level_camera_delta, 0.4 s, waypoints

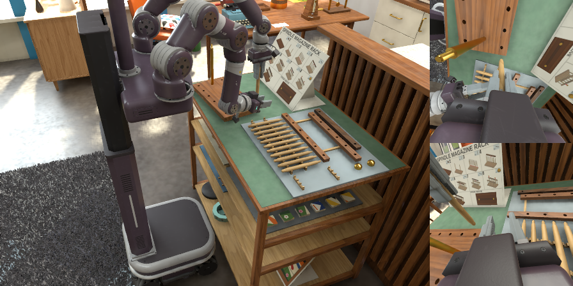R 213 771 1272, 73 30 61, 62 6 -78, 34. L 190 702 1379, 1 100 0, 89 -1 46, 14. Base. Camera 908, 0 62 79, 100 1 0

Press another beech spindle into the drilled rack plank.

R503516499482505532500 L456499587501500501486 B500500500
